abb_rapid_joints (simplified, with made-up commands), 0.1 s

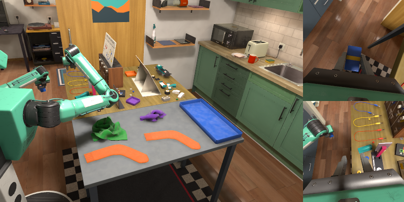R joints 72 39 -38 111 -113 97 26, 626 -181 335, 57 31 -76, 48 -88 0, 39. L joints 68 9 -57 60 23 -97 -104, 807 152 71, 39 36 -85, 66 -75 -1, 40. Torso joints 601. Base. Camera -820 -697 954, 86 -4 -51, -2 -100 6
T_ROB_R: MoveAbsJ [72.3,39.1,-37.9,110.5,-112.6,97.4,26.2], v10, fine, tool0;
T_ROB_R: g_MoveTo 38.7;
T_ROB_L: MoveAbsJ [67.6,8.9,-56.8,60.1,23.3,-96.9,-103.6], v10, fine, tool0;
T_ROB_L: g_MoveTo 40.1;
Set_torso [600.6];
Set_base [0.0,0.0,0.0];

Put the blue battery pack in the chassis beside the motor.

T_ROB_R: MoveAbsJ [72.1,38.9,-39.7,108.7,-112.6,96.8,21.1], v100, fine, tool0;
T_ROB_L: MoveAbsJ [67.7,8.9,-56.8,60.1,23.3,-96.9,-103.6], v20, fine, tool0;
T_ROB_L: g_MoveTo 34.1;
